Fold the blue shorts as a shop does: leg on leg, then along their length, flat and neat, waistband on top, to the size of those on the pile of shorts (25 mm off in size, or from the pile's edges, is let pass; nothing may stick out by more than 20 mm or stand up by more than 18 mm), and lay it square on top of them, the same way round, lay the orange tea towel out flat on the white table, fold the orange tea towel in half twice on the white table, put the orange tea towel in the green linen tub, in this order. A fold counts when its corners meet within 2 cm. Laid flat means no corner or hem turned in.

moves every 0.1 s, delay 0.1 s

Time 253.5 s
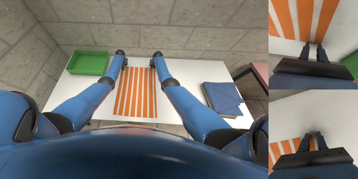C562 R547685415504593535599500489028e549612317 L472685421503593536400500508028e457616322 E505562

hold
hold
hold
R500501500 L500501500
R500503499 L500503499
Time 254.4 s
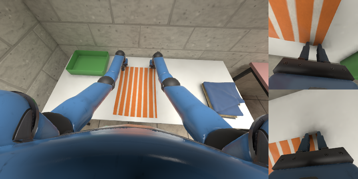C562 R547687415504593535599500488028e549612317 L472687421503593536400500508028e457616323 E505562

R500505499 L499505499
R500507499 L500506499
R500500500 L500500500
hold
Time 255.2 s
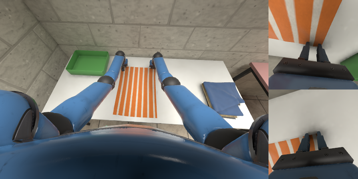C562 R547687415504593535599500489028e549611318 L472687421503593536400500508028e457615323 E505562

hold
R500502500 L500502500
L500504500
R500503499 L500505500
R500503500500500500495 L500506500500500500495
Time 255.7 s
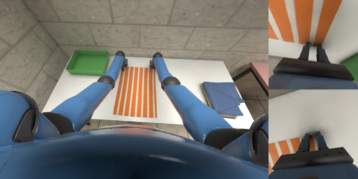C562 R547687415504593536599500489028e549611318 L472688422503593536400500508028e457615324 E505562

R498504501 L501506499
R497504501500500500490 L503506499499500500490
R497505500 L504506499
R497505500499500500493 L504506499499500500490
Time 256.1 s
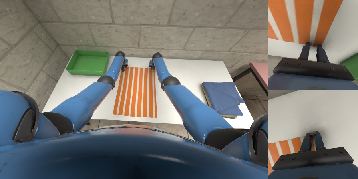C562 R547688416504593536599500488018e548610319 L473688422503593536400500508027e458614324 E505562

R496505500 L504506499499500500493
R496505500499500500497 L504506499499500500491
R496505500 L504506499
R496505500500500500495 L503507499500500500495
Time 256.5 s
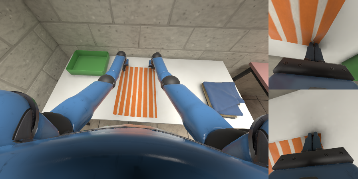C562 R545688416504593536599500488007e548609319 L474688422503593536400500508007e458614325 E505562

R496505500 L503507499
L502507499499500500500
L502506499
L501506499
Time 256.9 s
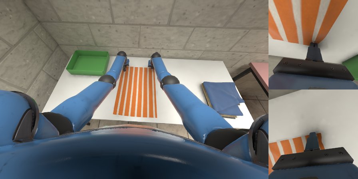C562 R544688416505593536599500488000e547609320 L475688422503593537400500508002e459614325 E505562

hold
R499506499
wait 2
R500501499499500501509
R501497498498499501521
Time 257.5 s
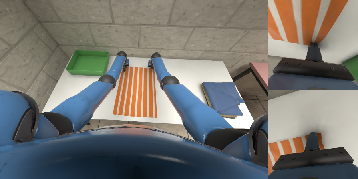C562 R544688416505593536599500488000e547609319 L475688422503593536400500508002e459614325 E505562

R502496498
R502497498500500500538
R503499498
R505501499
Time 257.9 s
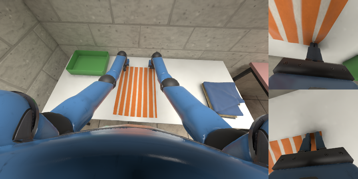C562 R544686415504594535599500489028e548612317 L475688422503593536400500508002e459614324 E505562

R503501500
hold
hold
hold
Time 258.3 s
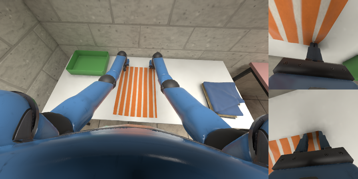C562 R546686414504594535599500489038e548614316 L475688422503593536400500508002e459614324 E505562

hold
R500501501
R500501502
R500501502
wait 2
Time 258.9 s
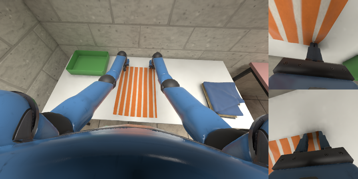C562 R546686414504594535599500489038e548613316 L475688422503593536400500508002e459614324 E505562

R500502501
R499504501
R498505501
R498506501
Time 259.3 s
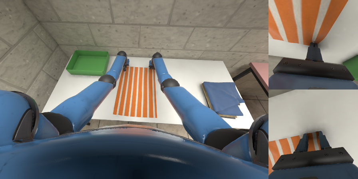C562 R545687414504594535599500489038e548613317 L475688422503593536400500508002e459614324 E505562

R498506501
R500501501 L500501501500500500500
R501501500
hold
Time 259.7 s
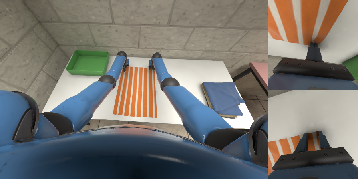C562 R545687415504594535599500489038e548611317 L476687422503593536400500508002e459614324 E505562

hold
hold
hold
hold
R500502499
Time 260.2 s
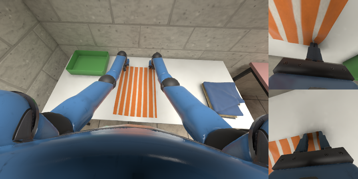C562 R545687415504594535599500489038e548612317 L476687422503593536400500508002e459614324 E505562

R500503499
R500504499
hold
hold
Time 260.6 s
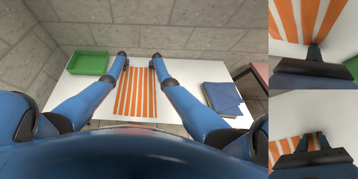C562 R545688415504593535599500489038e548612317 L476687422503593536400500508002e459614324 E505562

R501505499500500500495
R500505499
R499505499499500500490
R497505499
R497505499499500500496
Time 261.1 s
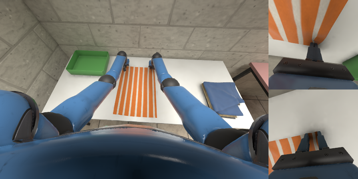C562 R545688415504593536599500489028e548612317 L476687422503593536400500508002e459614324 E505562

R497505499
R497505499500500500495
R496505499
R497505499499500501495
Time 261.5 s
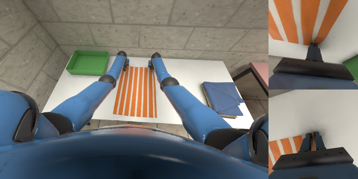C562 R544688415504593536599500489019e547611318 L475687422503593536400500508002e459614324 E505562

R497505499
R497505499499501500495
R497505499
R497505499
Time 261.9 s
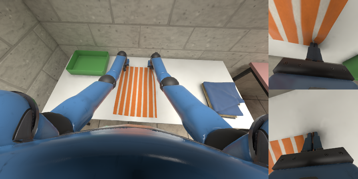C562 R542688415504593535599500489009e546610318 L475687422503593536400500508002e459614324 E505562

R497505499500500500497
R497505499500500500495
R498505499
R498505499
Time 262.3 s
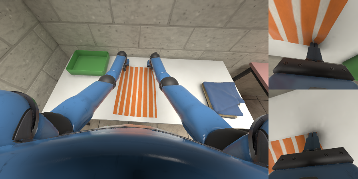C562 R542688415504593536599500488003e546611318 L476687422503593536400500508002e459614324 E505562

R498504499
hold
hold
R499505499
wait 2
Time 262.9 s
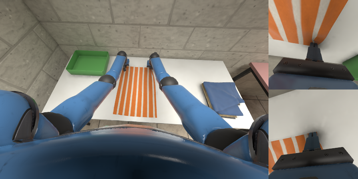C562 R541688415504593536599500489003e546610318 L475687422503593536400500508002e459614324 E505562

R498497496 L500493497
R497488492501500501500 L500485493501500500500
R498478488503499500500 L499477488502500500500
R498473483503499500500 L499472483503500500500
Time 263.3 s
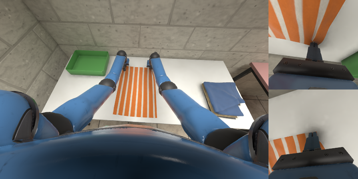C562 R540684412504593536599500489003e546616313 L475683418503593537400500508002e458618319 E505562

R498472480504500500500 L499472480503500500500
R498474479504500500500 L499475479504500500500
R498476478504500499500 L498477479505500499500
R498477478504501499500 L498478477504500499500
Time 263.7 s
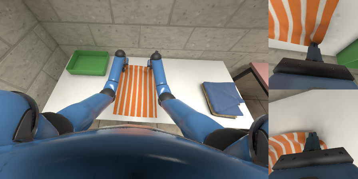C562 R539672404504591542599501490003e546628302 L475672410503590543400500508002e457629310 E505562

R498478476504501500500 L498478476504500500500
R498478475505500500500 L498478475505500500500
R498478475505500499500 L499478475505500500500
R498478475504500499500 L499477475504500500500
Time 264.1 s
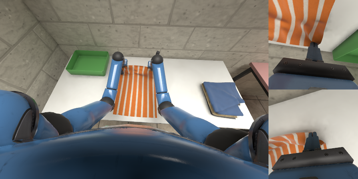C562 R538663393505587548599501489003e546636291 L474662399504587549400500508002e455637298 E505562

R498478476504500499500 L498477476504500500500
R498477477505500499500 L497478477505499499500
R498477477505500500500 L498477477505499499500
R498477477504500500500 L498477477504500500500
